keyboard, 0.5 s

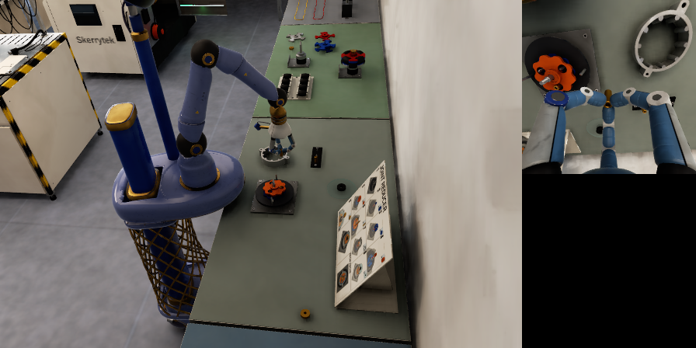R -21 1112 1441, 0 100 0, 71 1 70, 7, tips 0 -13 132, 9 5 132, -10 5 132. Base. Camera 1249, -6 65 76, 100 9 0

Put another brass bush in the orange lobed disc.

> x7 B -29 -90 4.5
